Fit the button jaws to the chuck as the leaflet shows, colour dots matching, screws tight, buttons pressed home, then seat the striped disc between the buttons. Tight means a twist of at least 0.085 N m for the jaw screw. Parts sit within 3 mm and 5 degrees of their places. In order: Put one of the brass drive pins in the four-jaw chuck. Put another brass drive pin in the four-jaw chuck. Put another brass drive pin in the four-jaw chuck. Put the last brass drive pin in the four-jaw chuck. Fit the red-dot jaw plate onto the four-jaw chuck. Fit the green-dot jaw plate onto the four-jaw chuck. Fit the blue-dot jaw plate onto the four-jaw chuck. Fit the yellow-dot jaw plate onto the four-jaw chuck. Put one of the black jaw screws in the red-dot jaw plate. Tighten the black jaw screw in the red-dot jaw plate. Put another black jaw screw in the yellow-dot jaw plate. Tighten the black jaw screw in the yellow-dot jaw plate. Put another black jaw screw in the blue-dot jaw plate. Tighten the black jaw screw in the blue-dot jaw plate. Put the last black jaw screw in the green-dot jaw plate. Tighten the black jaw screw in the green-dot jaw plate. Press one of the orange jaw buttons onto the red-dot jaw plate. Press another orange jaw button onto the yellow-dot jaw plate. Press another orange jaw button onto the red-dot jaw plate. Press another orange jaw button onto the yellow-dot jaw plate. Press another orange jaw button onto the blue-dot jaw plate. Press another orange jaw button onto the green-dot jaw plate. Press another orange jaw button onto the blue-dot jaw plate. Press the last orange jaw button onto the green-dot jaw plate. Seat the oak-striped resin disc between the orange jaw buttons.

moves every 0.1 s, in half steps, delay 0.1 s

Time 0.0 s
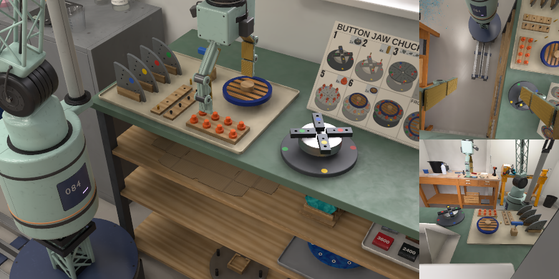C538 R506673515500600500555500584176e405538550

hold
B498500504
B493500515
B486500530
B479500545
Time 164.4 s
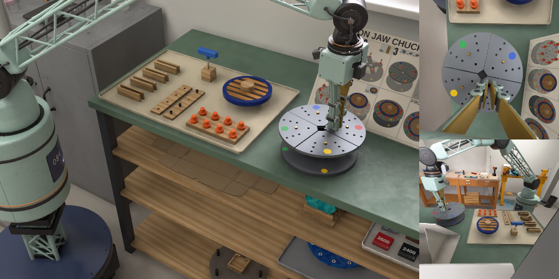C538 R584726554501600500571499570008e471608569

R500502500500588500500
R500502500500588500500
R500502500500588500500
R500502500502588499500
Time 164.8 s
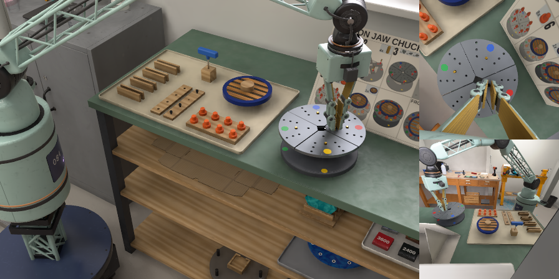C538 R584726554501600500599499515009e470608569

R500502500502586499500
R500502500500586500500
R500502500500580500500
R500502500500550500500
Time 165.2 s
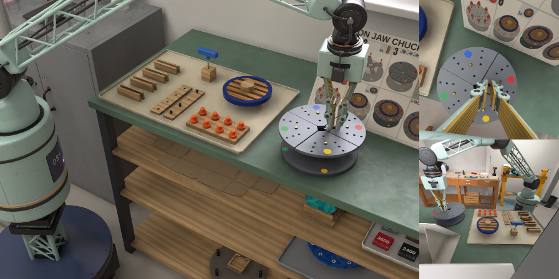C538 R584726554501600500589499455008e470607569

hold
hold
R500502500501506502500
R500502500501530502500
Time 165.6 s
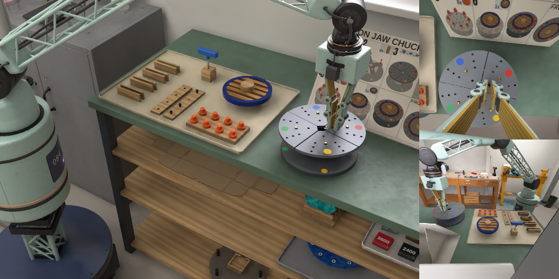C538 R584726554501600499577499436008e470607569

R500502500500556500500
R500502500499570498500
R500502500500568500500
R500502500503544501500
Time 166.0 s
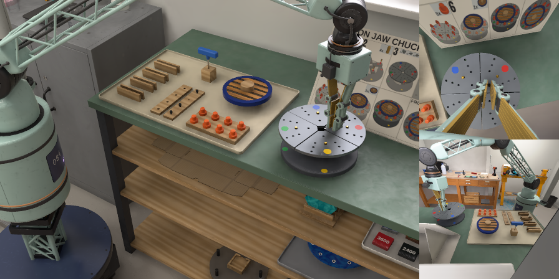C538 R584726554501600499552499415009e470608570

hold
R502502499499502498500
hold
hold
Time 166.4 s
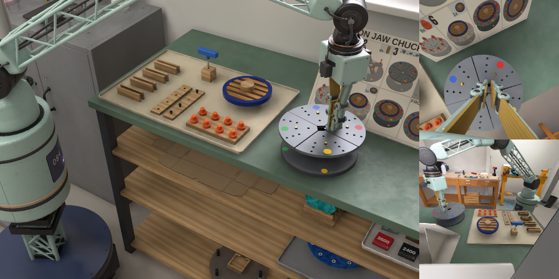C538 R583726554501600500534500406008e471608569

R500500500500500500500
hold
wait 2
R500500500500500500512
hold
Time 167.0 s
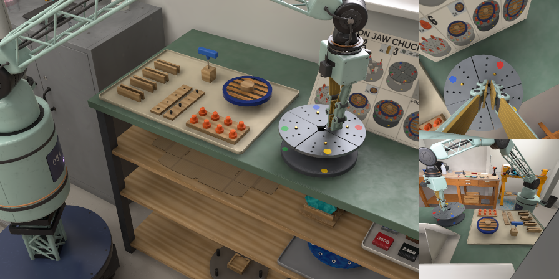C538 R583726554501600500534499406008e470608569

hold
hold
hold
R500484500500498500500
R498464501500496500500
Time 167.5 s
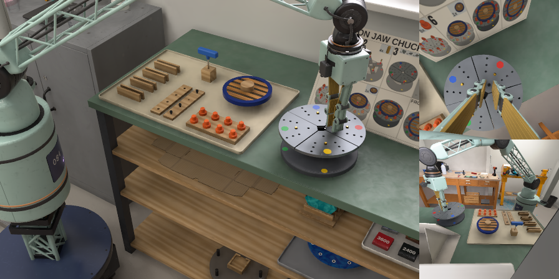C538 R583726554501600500534499406020e470608569

R486450507500492500500
R472454516500486500500
R452474527500476500500
R436492535500466500500
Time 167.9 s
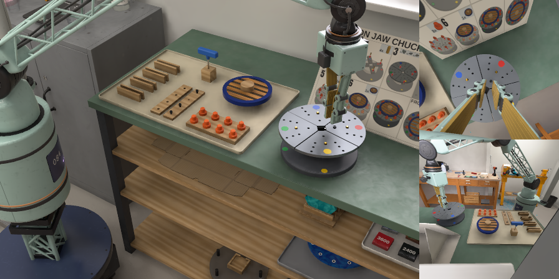C538 R581718556501600500539499408020e467602570

R425506541501462502500
R422508544499462503500
R421510542499460503500
R421510542501460504500
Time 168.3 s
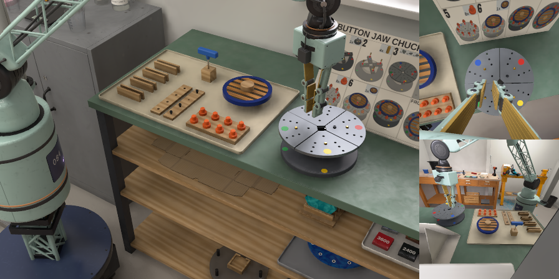C538 R567718563502600499561498421020e456588575

R421510542501460504500
R422510544501460504500
R422508544501460504500
R421510540501462504500
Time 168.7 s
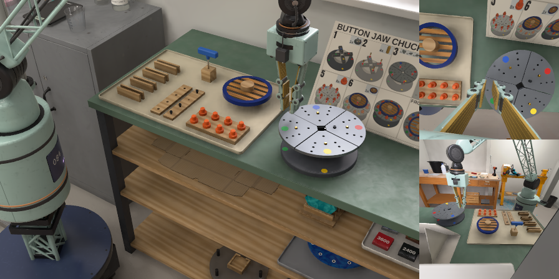C538 R550720572503600499581498442020e446577579

R421510542501462504500
R419510543499460504500
R421510542499460504500
R421510542501460504500
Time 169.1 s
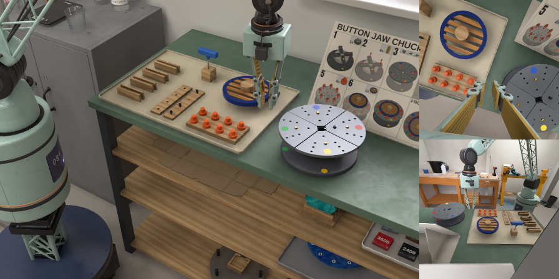C538 R534722580502600500594498467020e437568584

R422510544501460504500
R420510544501460504500
R421512542501460504500
R421510542501462504500
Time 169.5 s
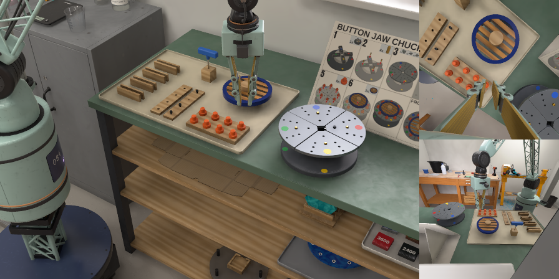C538 R517725589502600500600498495020e428561588

R421510542501462504500
R420510544501460504500
R421512542501460504500
R421510542501460504500
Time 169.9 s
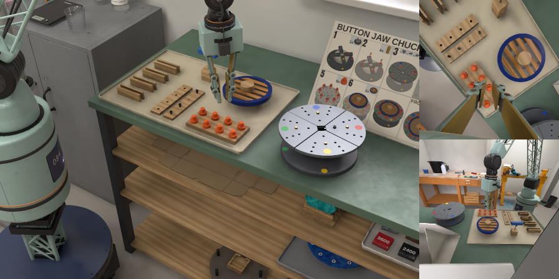C538 R501727597502600500597498523020e419556593

R423510541501460504500
R421510542501460504500
R422512544501462504500
R422512544501462504500
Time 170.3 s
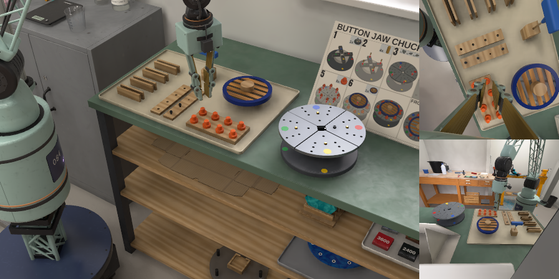C538 R485729605502600500587499550020e412551597

R427516540501464504500
R437522532501468504500
R455538524501476504500
R472556516501486504500
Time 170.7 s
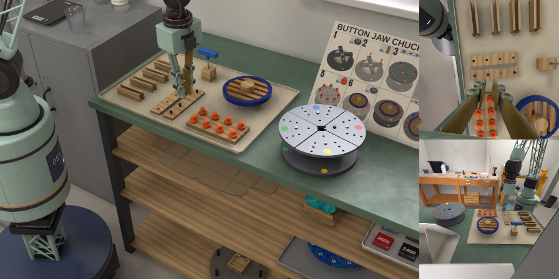C538 R470733613502600500571499571020e406549602

R488558508
R494544502503498501500
R499520498
R500508500
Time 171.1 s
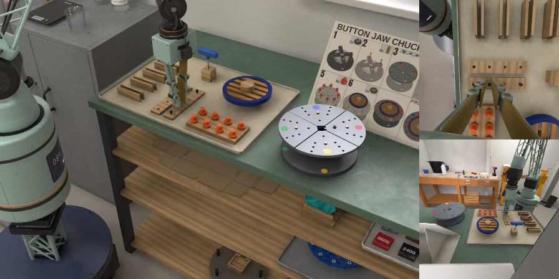C538 R466743615500600500566500575020e413553604

hold
hold
R500500500500500500480
hold
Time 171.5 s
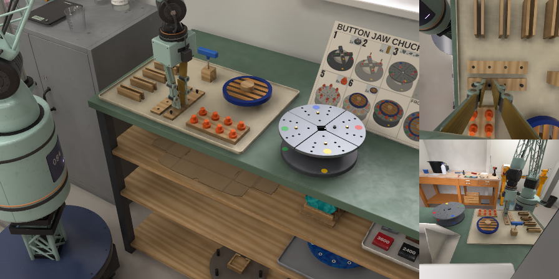C538 R466744616500600501566499575020e414554604

hold
hold
hold
hold
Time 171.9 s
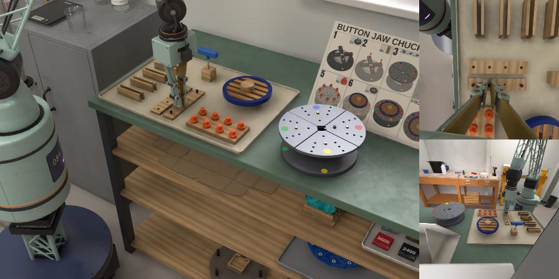C538 R466744616500600501566499575008e414554604

R499498498
R501484497
R501464497
R510444492498496501500
R525432485498490501500
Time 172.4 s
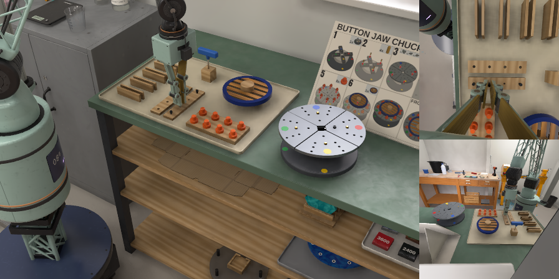C538 R466741615500600501566499575008e411552603

R548442469499480503500
R570460452501470502500
R588476442500464500500
R593480438499462498500
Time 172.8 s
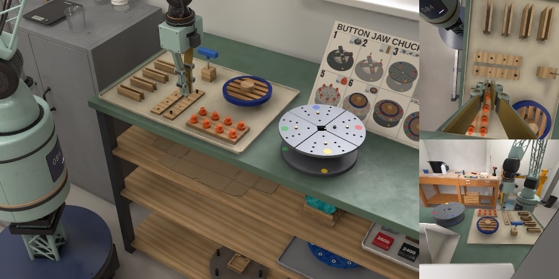C538 R475729610500600501555499583007e407549599

R593478438497462497500
R592480436497462497500
R592480436497462497500
R592482436497462497500
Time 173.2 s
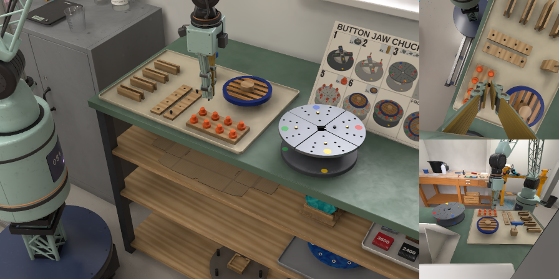C538 R494725597499600502531499595007e415553592

R593482438497462497500
R595480438497462497500
R593480438499462496500
R593482438499462496500
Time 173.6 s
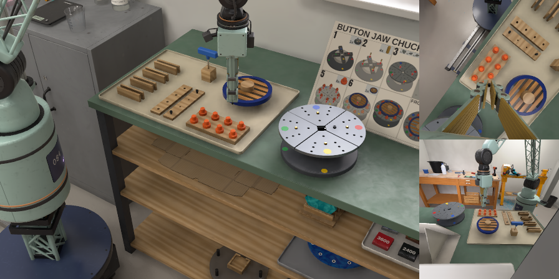C538 R513720585499600501504499600007e424559586

R593482438499462496500
R595482438497462497500
R594480436497462497500
R592480436499460496500
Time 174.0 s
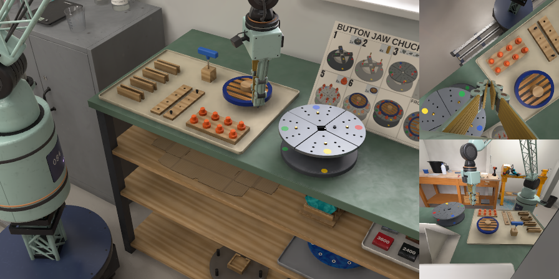C538 R532716573498600501477498597007e435567580

R593482438499460496500
R593482438499462496500
R595482438498462494500
R593482438498462494500
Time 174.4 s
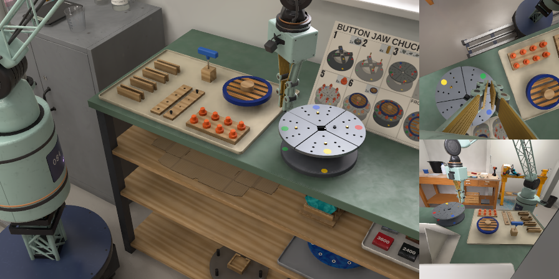C538 R550711560498600501451498587007e446577573

R588488442499464496500
R581494447497468497500
R564514459499474496500
R543534472499482496500
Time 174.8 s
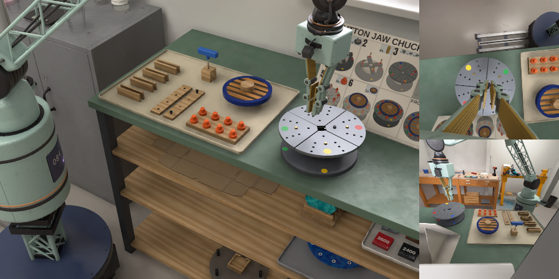C538 R568708549498600501431498572007e458591567

R525546485499490496500
R511538494
R502522499
hold
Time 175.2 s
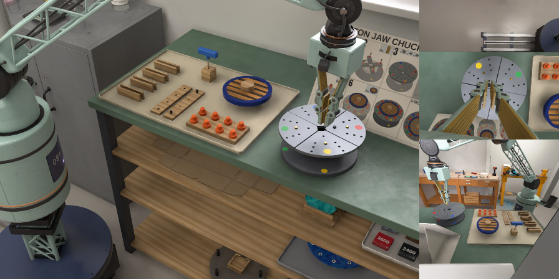C538 R574715545499600501425499566007e464599564

R501502502499500498500
hold
hold
R497516499
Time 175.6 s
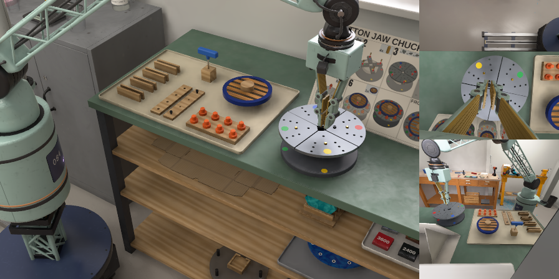C538 R575716545500600500425500566007e463598565

R497532499
R497540499
R498530501
R498520501
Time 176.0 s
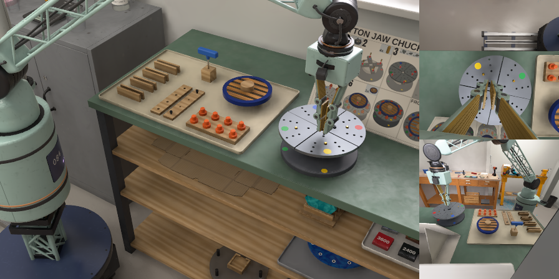C538 R574721545500600500425500566007e464600564

R500516500
R502510499
hold
hold
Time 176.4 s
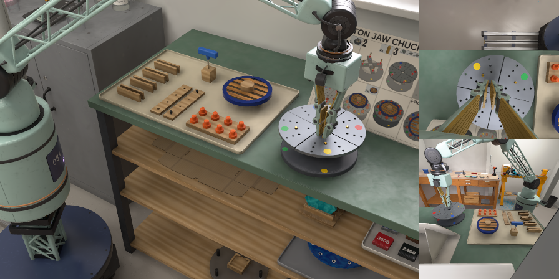C538 R574725545500600500425500566008e465600564

R500504500500534500500
R500504500500568500500
R500504500500586500500
R501504502500586500500
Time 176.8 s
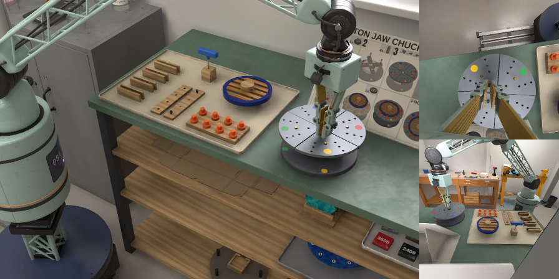C538 R574725545500600500441500581007e465600564

R501504502500584500500
R501504502500586500500
R500504500500586500500
R500504500500586500500
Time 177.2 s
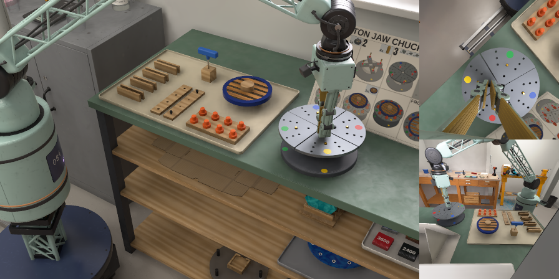C538 R574725545500600500498500600007e464600564

R500504500500584500500
R500504500502586499500
R500504500502586499500
R500504500500586500500
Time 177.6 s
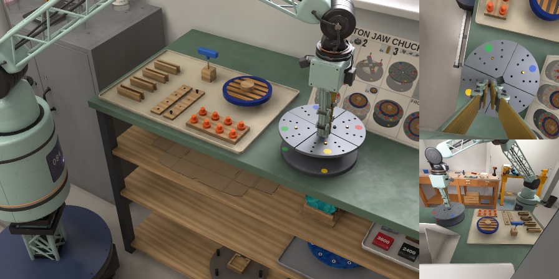C538 R574725545500600500556500583007e464600564

R501504502500586500500
R500504500500586500500
R500504500502586499500
R500504500500586500500
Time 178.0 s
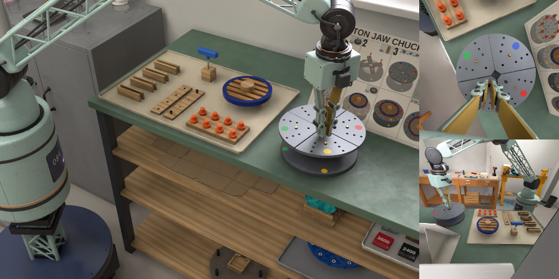C538 R574725545501600500593500536007e464600564

R500504500500586500500
R500504500500586500500
R500504500502586499500
R500504500502586499500
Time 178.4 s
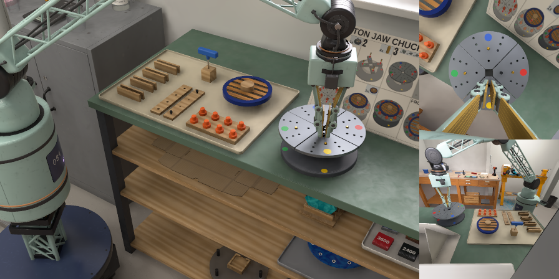C538 R574725545500600500597500476007e464600565

R500504500502586499500
R500504500500586500500
R500504500500586500500
R500504500500586500500
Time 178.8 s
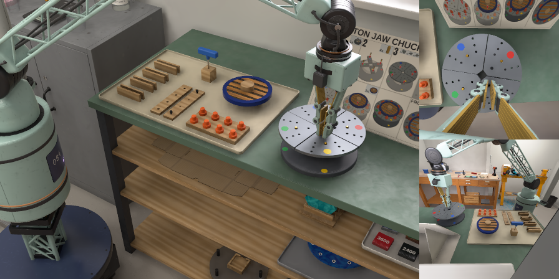C538 R574725545501600500566499425007e465600564

R500504500502586499500
R500504500500580500500
R500504500500552500500
R500504500
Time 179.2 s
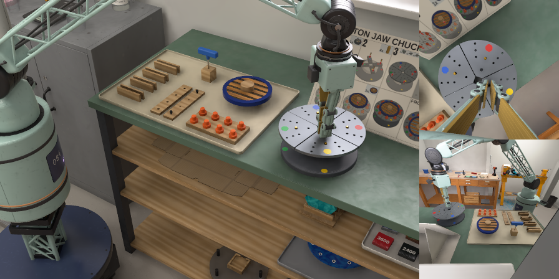C538 R574725545500600500512500401007e465600564

hold
hold
R500500500
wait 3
R500500500500500500510
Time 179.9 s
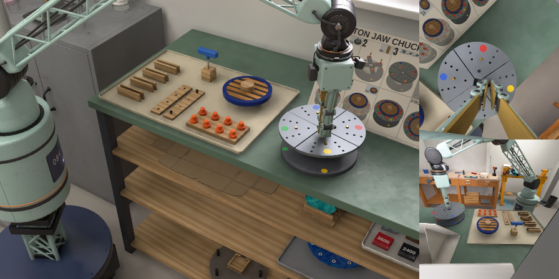C538 R574725545500600499504499400007e465600565

R500500500500500500508
hold
hold
R500500500500488500500
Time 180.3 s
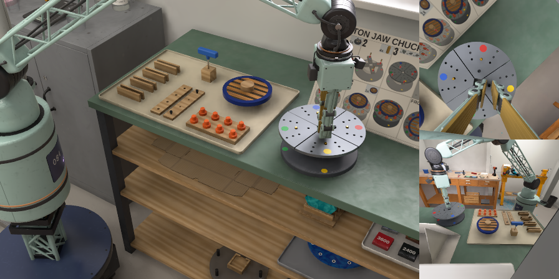C538 R574725545500600499504499400016e465600565

R500502500500458500500
R500502500500430500500
R498502501500418500500
R498500501500416500500
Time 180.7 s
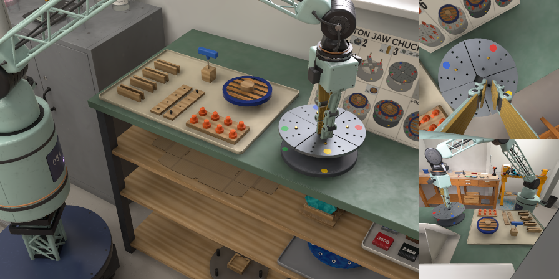C538 R574725545500600500537499407016e465600565

R500498500500416500500
R500498500500416500500
R500500500500416500500
R500500500500416500500
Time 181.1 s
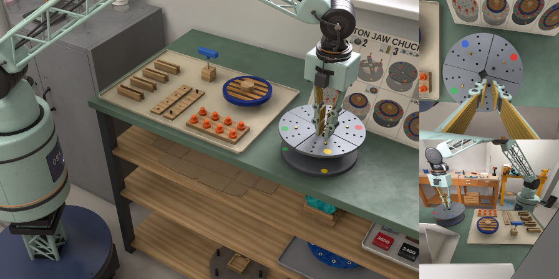C538 R574725545501600500583499445016e464600564

R500500500500416500500
R500500500500416500500
R500500500500418500500
R500500500500418500500
